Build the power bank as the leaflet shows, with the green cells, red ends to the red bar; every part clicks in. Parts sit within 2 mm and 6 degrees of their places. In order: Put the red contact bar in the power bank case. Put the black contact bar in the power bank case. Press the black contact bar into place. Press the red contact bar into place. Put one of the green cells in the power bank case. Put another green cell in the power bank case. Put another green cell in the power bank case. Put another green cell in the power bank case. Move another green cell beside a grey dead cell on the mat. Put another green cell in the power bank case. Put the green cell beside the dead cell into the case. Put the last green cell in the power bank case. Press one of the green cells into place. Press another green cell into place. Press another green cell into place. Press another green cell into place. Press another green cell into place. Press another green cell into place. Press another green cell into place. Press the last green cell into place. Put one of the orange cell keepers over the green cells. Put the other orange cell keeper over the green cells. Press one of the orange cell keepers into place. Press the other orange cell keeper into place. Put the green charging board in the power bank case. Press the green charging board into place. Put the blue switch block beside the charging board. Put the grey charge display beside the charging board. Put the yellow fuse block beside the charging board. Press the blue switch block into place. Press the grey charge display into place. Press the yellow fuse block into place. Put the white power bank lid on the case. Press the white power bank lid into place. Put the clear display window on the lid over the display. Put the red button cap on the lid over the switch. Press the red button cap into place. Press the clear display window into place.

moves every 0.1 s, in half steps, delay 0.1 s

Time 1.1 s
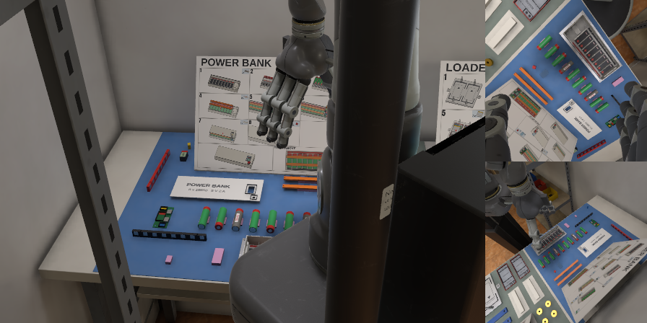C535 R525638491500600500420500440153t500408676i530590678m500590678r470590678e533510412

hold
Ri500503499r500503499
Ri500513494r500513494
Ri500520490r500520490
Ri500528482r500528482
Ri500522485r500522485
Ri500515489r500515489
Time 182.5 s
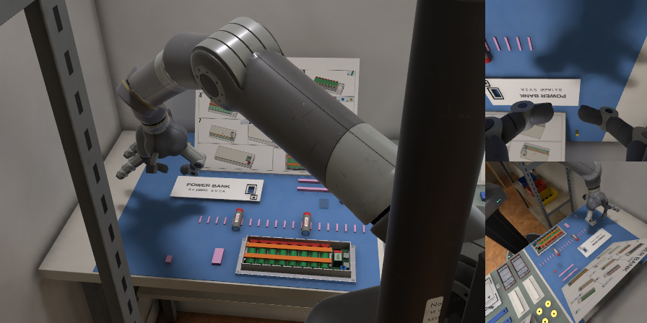C535 R448685518507594533402501518031t500472657i530624657m500526660r470625657e494577422

hold
hold
R500500500
hold
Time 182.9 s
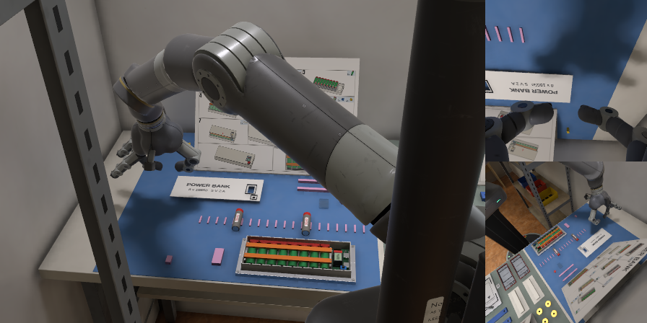C535 R446685519505594534401500515031t500472657i530624657m500526660r470625657e494578423

B501500500
B508500500
B521500500
B536500500
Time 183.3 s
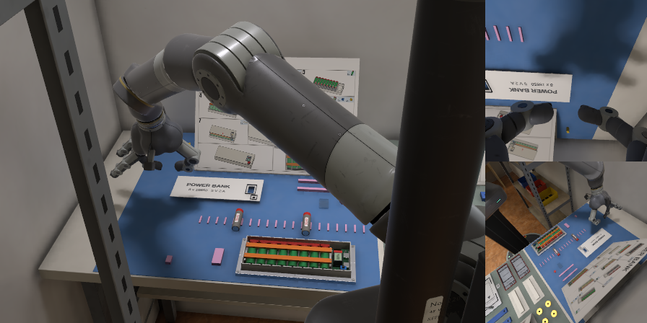C535 R446685521505594534401500515031t500472657i530624657m500526660r470625657e493577427

B547500500
B554500500
B556500500
B554500500
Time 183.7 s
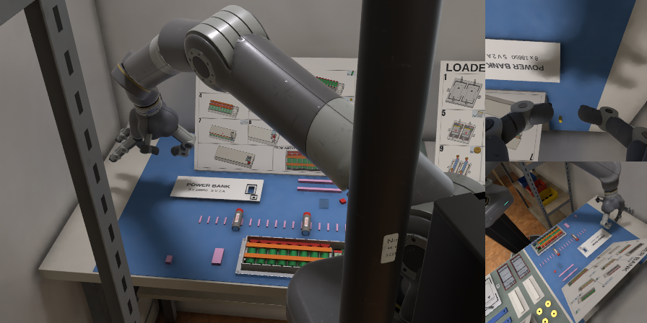C535 R441685542505594534401500515031t500472657i530624657m500526660r470625657e488578449

B548500500
B539500499
B526500499
B512500500
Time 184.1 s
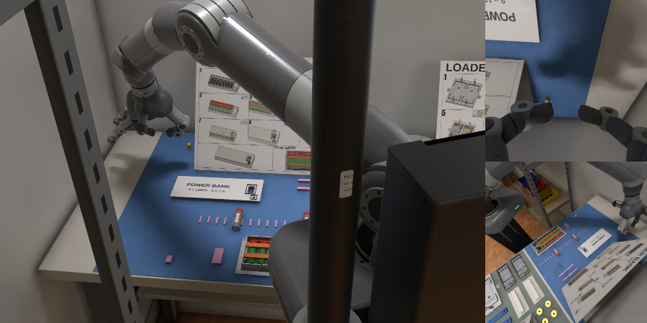C535 R436686563505594533401500515031t500472657i530624657m500526660r470625657e484578466

hold
hold
hold
hold
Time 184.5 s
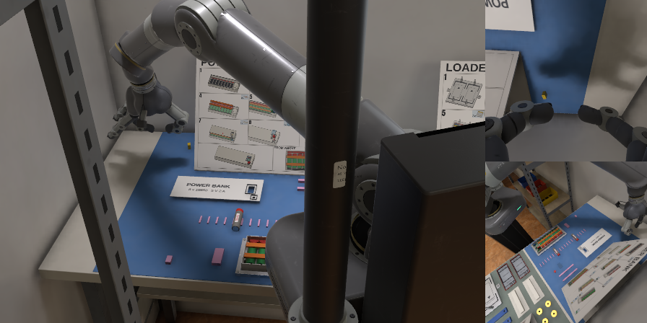C535 R436685563505594534401500515031t500472657i530624657m500526660r470625657e483578467

hold
hold
Rt500512506i500489509m500493503r500492507
Ri500483513r500483513
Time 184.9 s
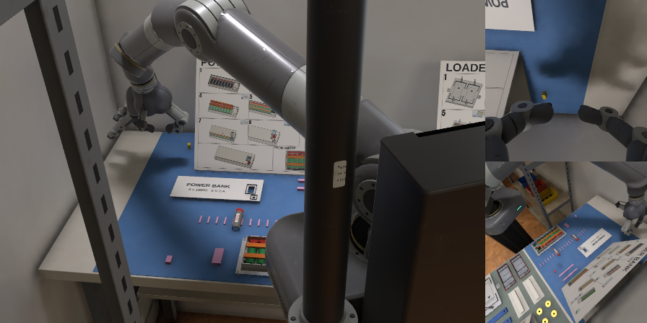C535 R436685563505594534401500515030t500472658i530624657m500525660r470625657e483578467

Rt500519498i500483512m500493503r500485512
Rt500524490i500482511m500494503r500483511
Rt500524488i500482510m500496503r500482510
Rt500522487i500481509m500499504r500482510
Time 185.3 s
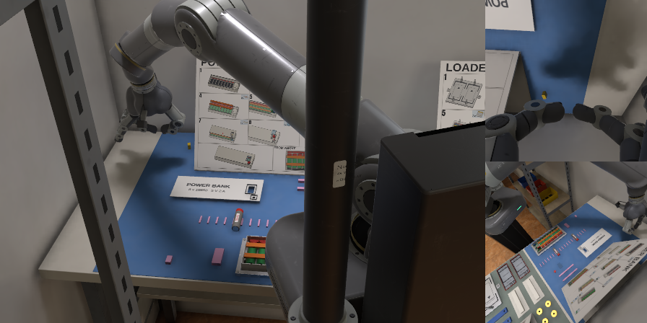C535 R436685563505594534401500515001t500493657i530604672m500518664r470606672e483578467

Rt500521485i500481508m500502504r500481509
Rt500520484i500480507m500501504r500481508
Rt500519483i500480506m500501504r500480507
Rt500516484i500480505m500503504r500482505
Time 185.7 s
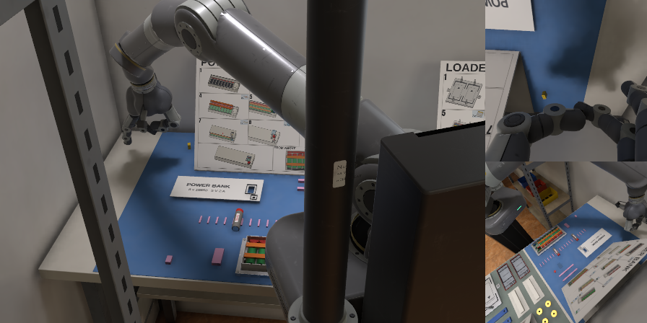C535 R436686563505594534401500515000t500516642i530580682m500520670r470583683e483578467

Rt500513487i500480504m500504504r500487503
Ri500484502m500505504r500490502
Ri500508496m500505504r500508496
Rt500502496i500497499m500505503r500502498
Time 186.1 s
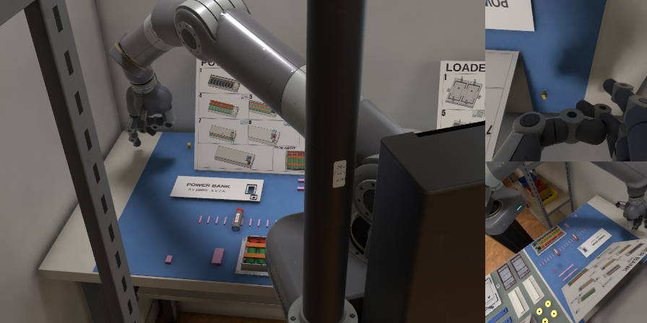C535 R436686563505594534401500515000t500529628i530558686m500526675r470567687e483578467

Rt500500495i500490500r500492500
Ri500483501r500484502
Rt500499496i500487500r500485502
Ri500492499r500489500
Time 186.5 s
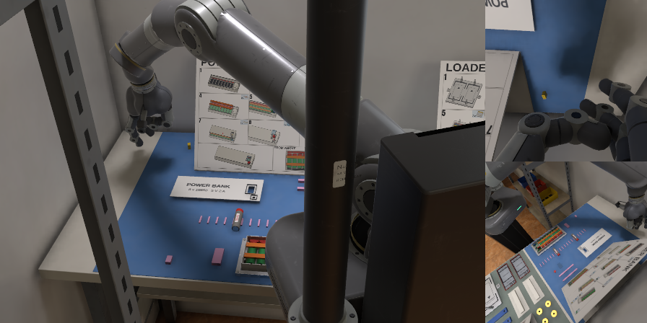C535 R436685563505594534401500515000t500530624i530551685m500530678r470560686e483578467

Ri500494498r500492499
Ri500494498r500494499
Rt500500501i500494498r500494499
Rt500501502i500494498r500493499
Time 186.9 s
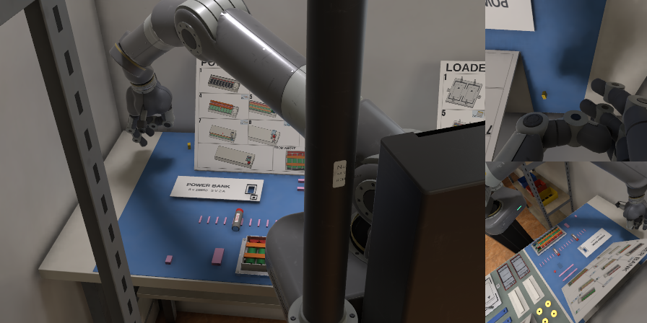C535 R436685563505594534401500515000t500530622i530542683m500530678r470550685e483578467

Rt500501502i500494498r500494498
Ri500494497r500494498
Rt500499498i500494497r500495498
R498500501500502500500i500495497r500494498
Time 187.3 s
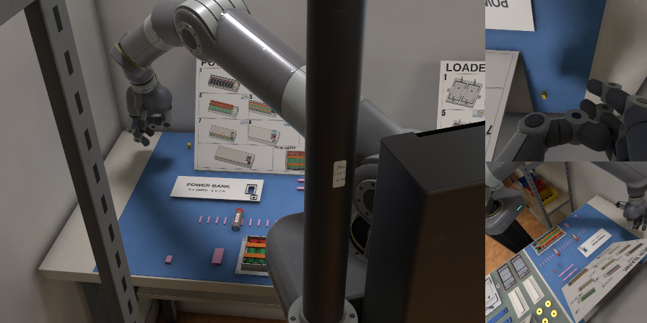C535 R436686563505594534401500515000t500531624i530535680m500530678r470542683e483578467

R491502505498514504500i500497498r500494498
R486508512496528508500i500498499r500494497
R496514519493552514500r500495497
R509518526494572521500t500500501r500495497
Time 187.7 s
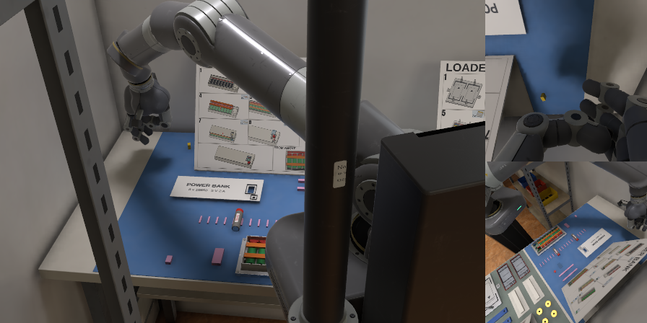C535 R434687565506595531405496531000t500529622i530531678m500530678r470535680e482585470

R518520527498582525500
R519520523501586526500t500501502
R518520524503588526500t500501502
R519522526511586525500t500501503
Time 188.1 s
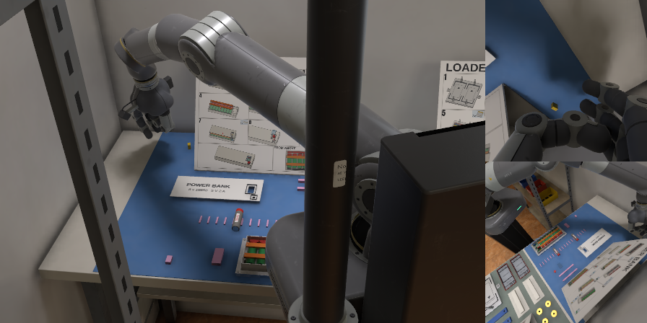C535 R437691570506597525445482582000t500530623i530531678m500530678r470531678e483594474

R521522524515588521500t500501503
R518518521517588520500t500501503
R518522519519580516500t500501503
R520522517519566510500t500500502
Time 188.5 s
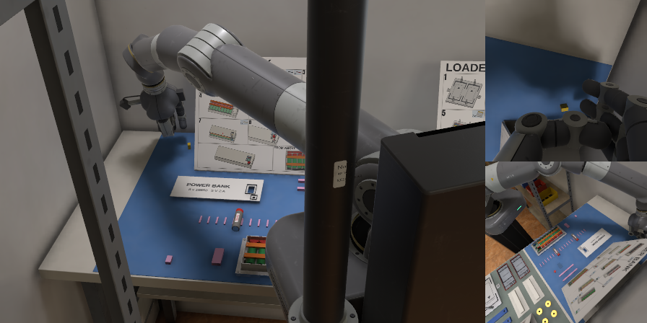C535 R442696576510595531511469594000t500532627i530531678m500530678r470531678e480599473

R521522509512542505500
R520520502505520503500
R516512500
hold
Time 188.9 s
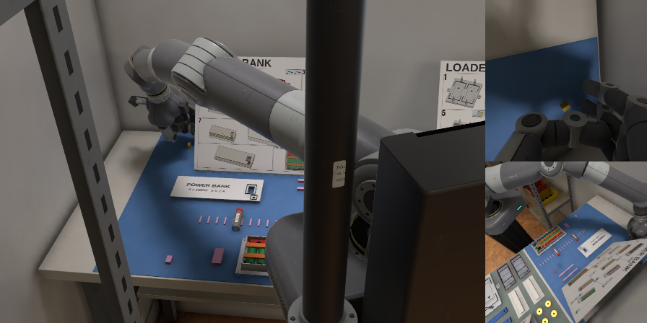C535 R447701577515593534538463585000t500531628i530531678m500531678r470531678e479602472

hold
hold
R500512500
R500524500
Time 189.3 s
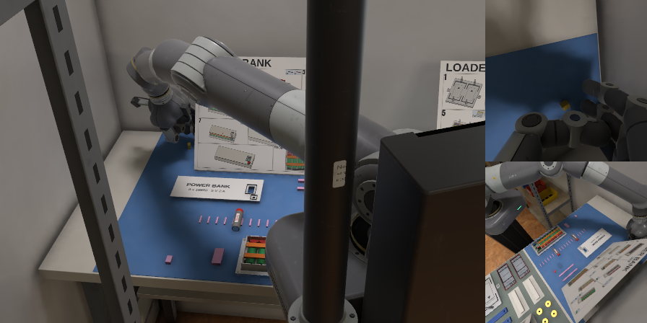C535 R447701577515593534537463585000t500532628i530531678m500531678r470531678e479602472

R500530500
R500530500
R498522491
R493512482
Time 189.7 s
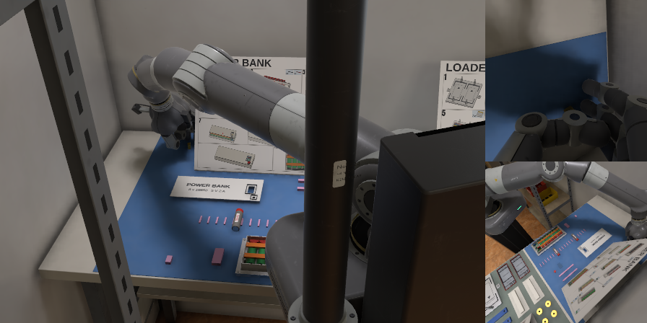C535 R447707577515593534537463585000t500531629i530531678m500531678r470531678e478606472

R488504473
R488500473
R487500472r500499500
R490500472
